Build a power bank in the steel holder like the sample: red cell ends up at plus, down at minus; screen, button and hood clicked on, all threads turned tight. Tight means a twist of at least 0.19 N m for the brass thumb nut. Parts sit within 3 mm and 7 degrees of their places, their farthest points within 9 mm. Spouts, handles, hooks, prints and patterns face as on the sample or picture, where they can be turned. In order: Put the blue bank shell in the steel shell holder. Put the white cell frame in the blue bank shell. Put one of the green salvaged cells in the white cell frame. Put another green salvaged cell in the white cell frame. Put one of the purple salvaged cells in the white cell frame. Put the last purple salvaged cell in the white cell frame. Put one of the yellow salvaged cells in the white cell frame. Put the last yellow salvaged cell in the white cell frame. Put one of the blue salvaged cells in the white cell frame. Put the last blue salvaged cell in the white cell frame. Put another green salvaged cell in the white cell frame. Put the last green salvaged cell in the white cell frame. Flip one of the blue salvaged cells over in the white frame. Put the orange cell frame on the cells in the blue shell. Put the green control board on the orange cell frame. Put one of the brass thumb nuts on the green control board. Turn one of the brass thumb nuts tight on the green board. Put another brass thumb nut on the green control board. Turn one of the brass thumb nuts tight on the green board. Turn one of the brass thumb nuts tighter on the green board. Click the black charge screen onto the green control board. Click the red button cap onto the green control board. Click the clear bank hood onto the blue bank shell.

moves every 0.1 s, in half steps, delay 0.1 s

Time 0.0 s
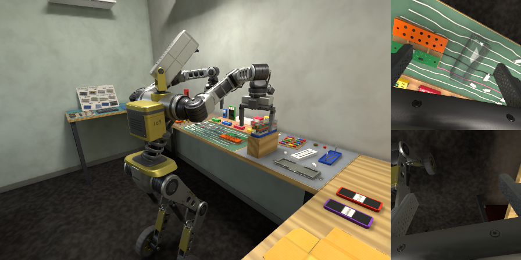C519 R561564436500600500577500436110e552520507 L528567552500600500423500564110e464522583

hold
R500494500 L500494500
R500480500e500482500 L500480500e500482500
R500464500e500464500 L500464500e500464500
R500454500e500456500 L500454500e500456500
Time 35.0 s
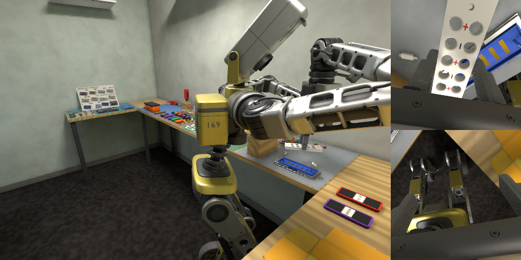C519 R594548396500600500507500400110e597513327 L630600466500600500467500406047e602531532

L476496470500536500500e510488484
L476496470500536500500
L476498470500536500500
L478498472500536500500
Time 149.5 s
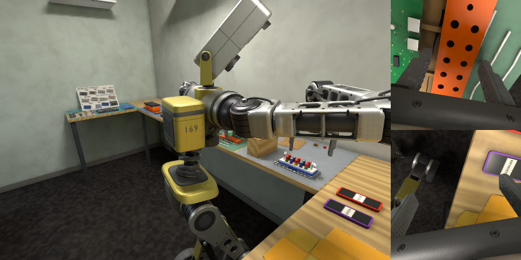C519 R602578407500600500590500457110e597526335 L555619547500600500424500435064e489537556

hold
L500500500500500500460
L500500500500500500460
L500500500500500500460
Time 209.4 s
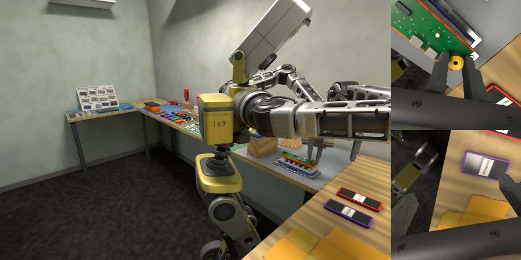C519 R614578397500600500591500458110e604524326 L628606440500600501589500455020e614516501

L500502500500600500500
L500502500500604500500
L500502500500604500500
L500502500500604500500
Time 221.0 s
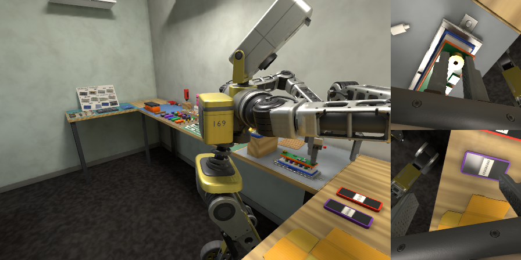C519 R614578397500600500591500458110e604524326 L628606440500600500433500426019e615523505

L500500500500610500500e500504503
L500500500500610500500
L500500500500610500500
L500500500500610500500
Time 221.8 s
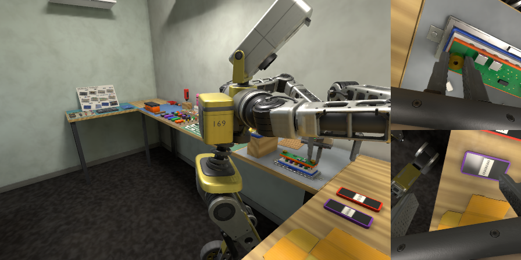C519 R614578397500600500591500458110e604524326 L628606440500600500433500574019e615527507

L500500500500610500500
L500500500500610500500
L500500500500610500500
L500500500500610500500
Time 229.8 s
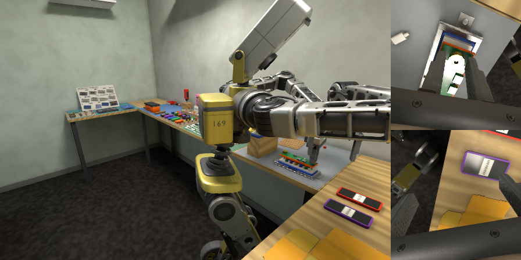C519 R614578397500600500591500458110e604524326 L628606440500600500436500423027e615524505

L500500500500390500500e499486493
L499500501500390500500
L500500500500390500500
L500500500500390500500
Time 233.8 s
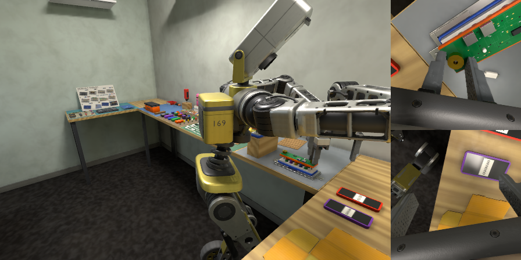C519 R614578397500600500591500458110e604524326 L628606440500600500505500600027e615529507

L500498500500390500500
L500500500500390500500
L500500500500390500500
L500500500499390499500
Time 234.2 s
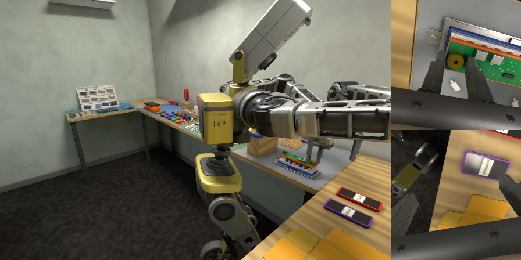C519 R614578397500600500591500458110e604524326 L628606440500600500429500571027e615527506

L500500500499390499500e499488499
L500500500500390500500
L501498499500390500500
L500500500500390500500
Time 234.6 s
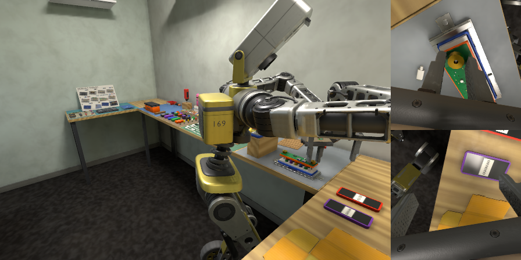C519 R614578397500600500591500458110e604524326 L628606440500600500400500495027e615525506

L500500500500390500500
L500500500500390500500e499486496
L500500500500390500500
L499500499500390500500
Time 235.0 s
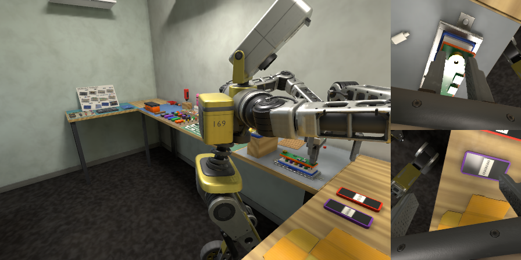C519 R614578397500600500591500458110e604524326 L629606440501600500437500423027e615524505

L500500500500390500500
L501500501500390500500
L500500500500390500500
L500500500500390500500e499484493
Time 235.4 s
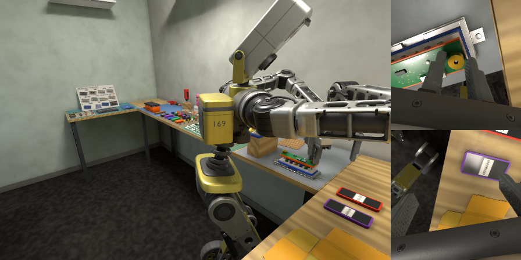C519 R614578397500600500591500458110e604524326 L628606440500600500515500401027e615522504

L500500500500390500500
L500500500500406500473
L500500500500482500500
L500500500500564500500
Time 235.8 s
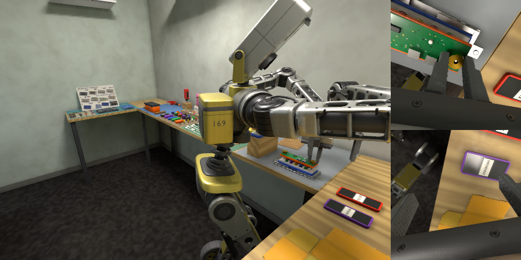C519 R614578397500600500591500458110e604524326 L628606440500600500575500433019e615519503

L500500500500604500500
L500500500500610500500
L500500500500610500500
L500500500500610500500e500506503
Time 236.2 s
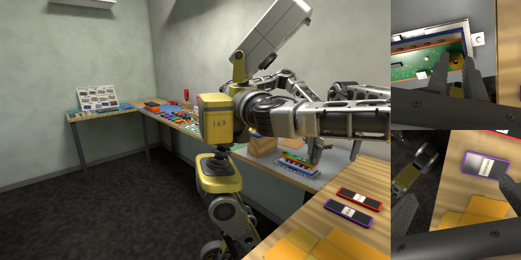C519 R614578397500600500591500458110e604524326 L628606440500600500509500400019e615522504

L500500500500610500500
L500500500500610500500
L500500500500610500500
L500500500500610500500
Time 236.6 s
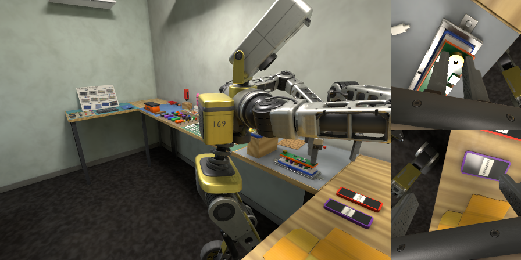C519 R614578397500600500591500458110e604524326 L628606440500600500433500426019e615524505

L499500501500610500500
L499500501500610500500e500502503
L500500500500610500500
L500500500500612500500
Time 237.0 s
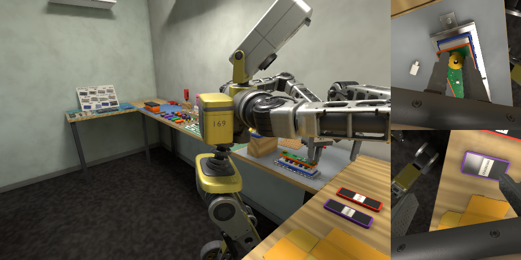C519 R614578397500600500591500458110e604524326 L628606440500600500400500500019e615526506

L500500500500612500500
L500500500500610500500
L500500500500610500500
L500500500500610500500e500502500
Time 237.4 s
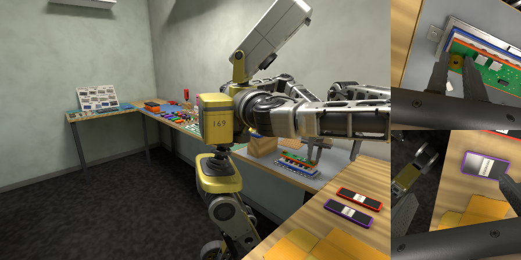C519 R614578397500600500591500458110e604524326 L628606440500600500433500574019e615527507

L500500500500610500500
L500500500500612500500
L500500500500612500500
L500500500500612500500
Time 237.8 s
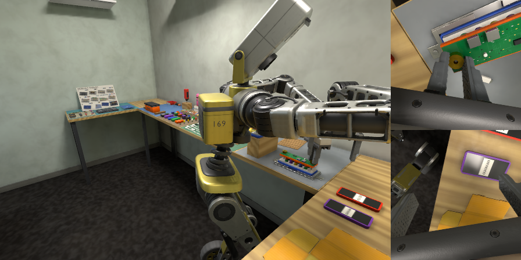C519 R614578397500600500591500458110e604524326 L628606440500600500510500600019e615528507

L501500501501612499500e500498500
L501500501501606499500
L501500501501568499500
L501500501500526500500
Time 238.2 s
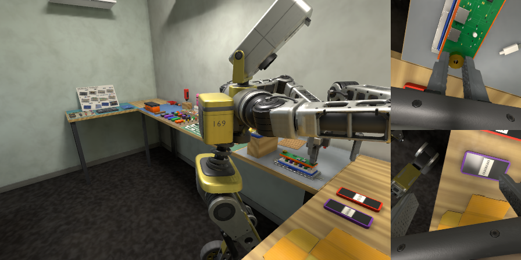C519 R614578397500600500591500458110e604524326 L628606440500600500575500566019e615529507

hold
hold
L500500503501532499500
L500500503501556499500
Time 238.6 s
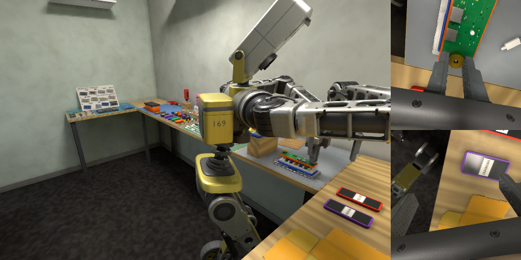C519 R614578397500600500591500458110e604524326 L628606440500600500580500560020e615529507

L501500501500542500500
L501500501500518500500
hold
hold
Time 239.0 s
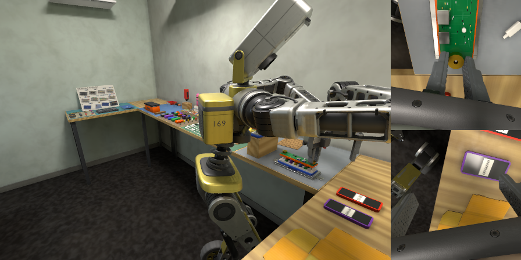C519 R614578397500600500591500458110e604524326 L628606440500600500592500539021e615530508

L500500500501500499510
L500500500501500499506
L500500500
hold
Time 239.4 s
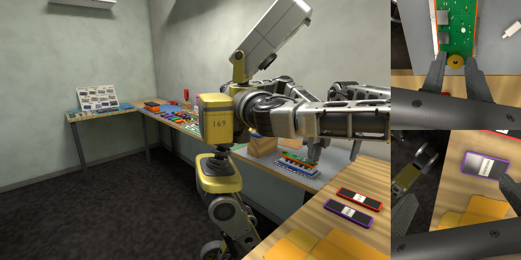C519 R614578397500600500591500458110e604524326 L628606440500600500592500539027e615530507

R500500503500500500460 L500498500
R499506516500498500460 L500484500
R497512534500496500460 L501468504500498500500
R494520559500494500462 L510448521500490500500
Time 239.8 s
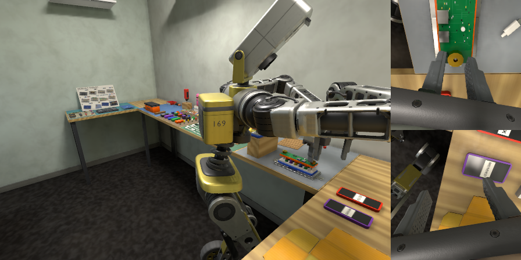C519 R614579400500600500591500459056e605524327 L628604440500600500592500539027e615529508

R494526582500492500500 L521434541499480501500
R492530595500490500500 L531434557499472501500
R491532596500490500500e556502602 L534438565500466500500
R491530596500490500500e546504603 L535440567500464500500e473466547
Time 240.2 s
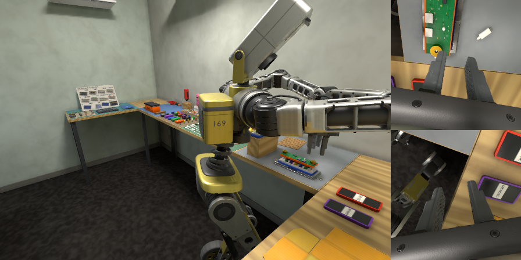C519 R612584418500600499593500464032e618524344 L634590450500600500584500554027e612523516

R491530596501488499500e536508605 L534440568500466500500
R491532596503488500500 L534440568501466501500
R491532596501490501500 L534440568501466501500
R492530595500490500500 L535442567501466499500
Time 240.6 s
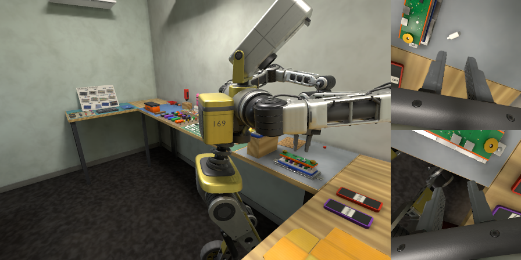C519 R611591439500600500596500472032e627526367 L641577464499600500567500574027e606516526

R492530595501490499500 L535442567501466499500
R491530593501490499500 L534442565500466500500
R492530586503490500500 L531448562500468500500
R494530559503492500500 L522472545500478500500
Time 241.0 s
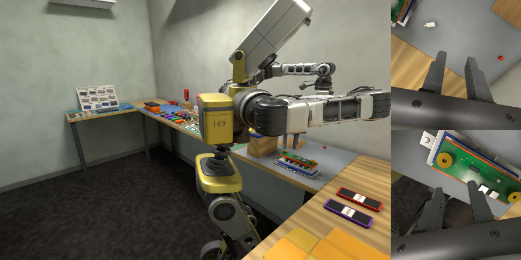C519 R609598460500600499598500480032e628531389 L649564479500600500545500589027e601512532

R498530530500492500500 L513498524500488500500
R501518510500470500500 L506508509
R501506501500450500500 L503504503501498499500
R501500499501462499500
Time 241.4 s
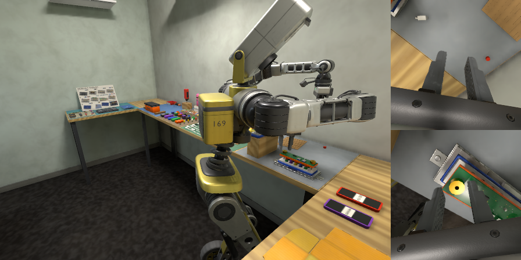C519 R609603466500600499600500497032e627535398 L652563484500600500538500593027e599512534

hold
R500498500500498500500
hold
R500500500
R500506500
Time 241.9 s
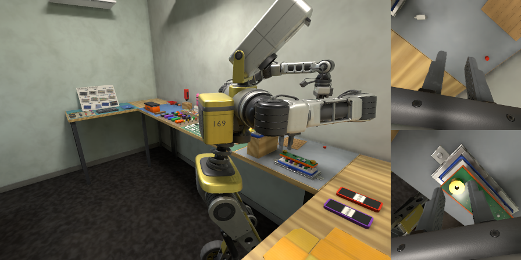C519 R609603466500600500600500509032e627535398 L652563484500600500537500593027e599512534

R501512501
R503512503
R501512501
R500508500
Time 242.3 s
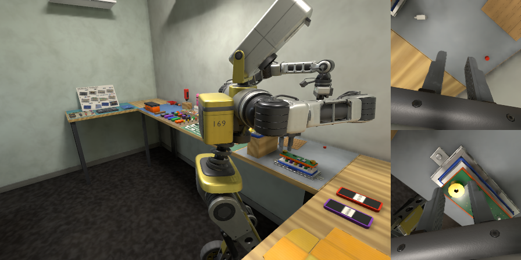C519 R609605466500600500600500509032e627536398 L652563484500600500538500593027e599512534

R500504500500508500468
R500500500500546500500
R500500500500586500500
R500500500500606500500
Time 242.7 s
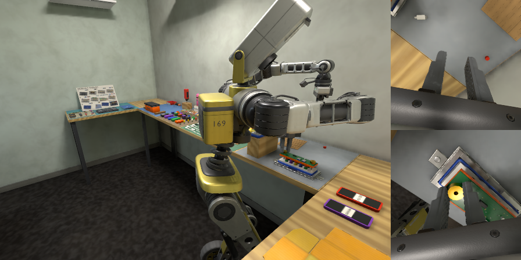C519 R609606466500600500600500494020e627537398 L652563484500600500538500593027e599512534

R500500500500610500500
R500500500500610500500
R499500501500610500500
R499500501500610500500e500498500
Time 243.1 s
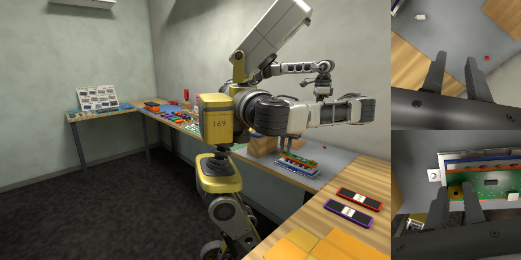C519 R609606466500600500564500423019e627538398 L652563484500600500538500593027e599512534

R499500501500610500500
R499500501500608500500
R499500501500608500500
R499500501500610500500
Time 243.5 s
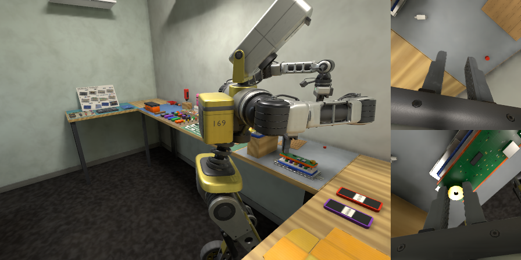C519 R609606466499600500487500401019e627538398 L652563484500600500538500593027e599512534

R497500503500610500500
R497500503500610500500
R499500504500610500500
R499500504500610500500
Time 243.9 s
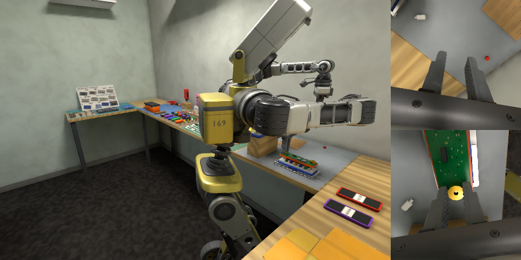C519 R609606466499600500418499442019e627539397 L652563484500600500538500593027e599512534

R499500504500610500500
R499500504500610500500e500498500
R500500503501608499500
R500500503501608499500
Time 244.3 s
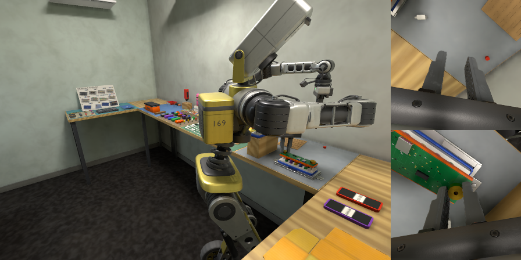C519 R609606466499600500402499522019e627539397 L652563484500600500538500593027e599511534

R500500503500610500500
R501500504500610500500
R500500503500610500500
R500500503499610499500
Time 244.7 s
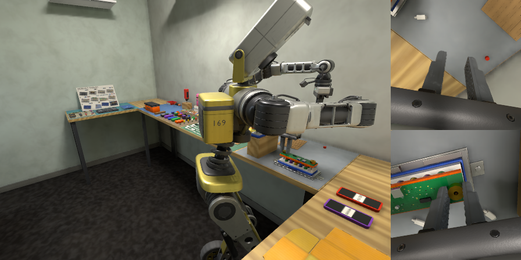C519 R609606466499600500449499586019e627540397 L652563484500600500538500593027e599511534

R501500501499610499500
R501500501500610500500
R501500501500610500500
R501500501500610500500e500498503
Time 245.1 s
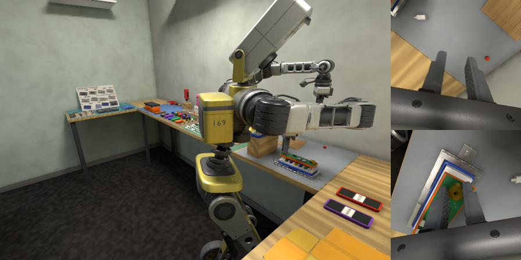C519 R609606466500600500529500596019e627541397 L652563484500600500538500593027e599511534

R501500501500602500500 Le499494496
R500500500500564500500
R500500500500524500500
hold
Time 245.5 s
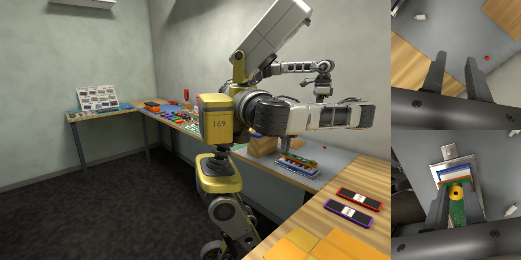C519 R609606467500600500583500556019e627541397 L652562484501600500538500593027e599511533

hold
R500500500500454500510
R500500500500408500508
R500500500500390500500
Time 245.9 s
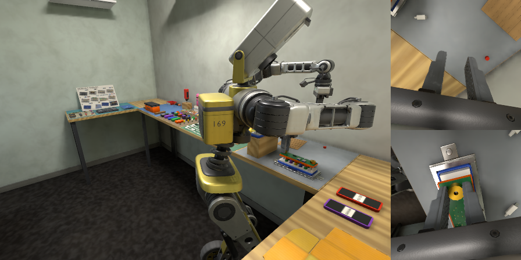C519 R609606466500600500576500565019e627541397 L652563484500600500538500593027e599511533

R500500500500390500500
R500500500500390500500
R500500500500390500500
R500500500500390500500
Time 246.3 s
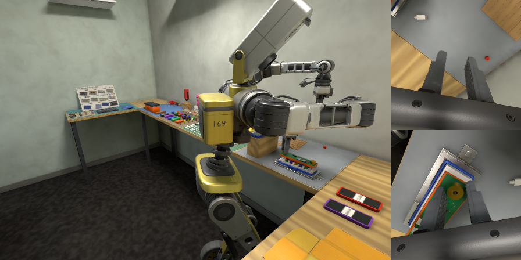C519 R609606467500600500503500600027e627540398 L652563484500600500538500593027e599511533

R500500500500390500500
R500500500500390500500
R500500500501390501500
R500500500501390501500
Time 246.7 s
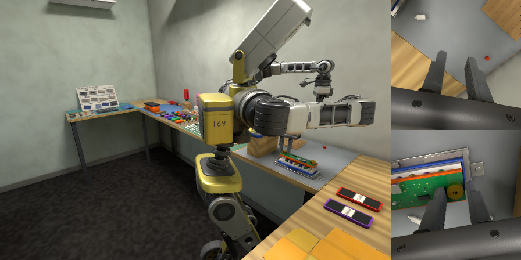C519 R609606467500600500428500570027e627539398 L652563484500600500538500593027e599511533

R500500500500390500500
R500500500500390500500
R500498500500390500500
R500498500500390500500
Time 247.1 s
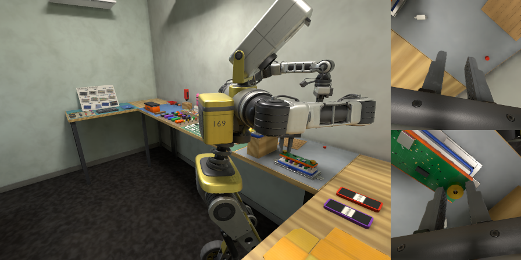C519 R609606467499600500400499494027e627538398 L652563484500600500538500593027e599511533

R500500500500390500500
R500500500500390500500
R500500500500390500500
R500500500501390501500
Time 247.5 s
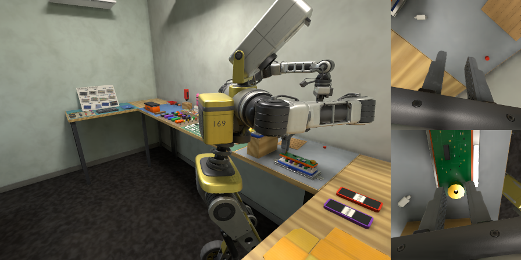C519 R609606467500600500438500422027e627538398 L652563484500600500538500593027e599511533

R500500500501390501500
R500500500500390500500
R500500500500390500500
R500500500500390500500
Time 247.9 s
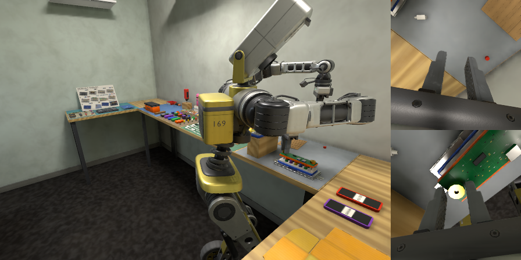C519 R609606467499600500516500401027e627537398 L652563484500600500538500593027e599511533

R501500499500404500473
R500500500500480500500
R499500501500560500500
R499500501500596500500
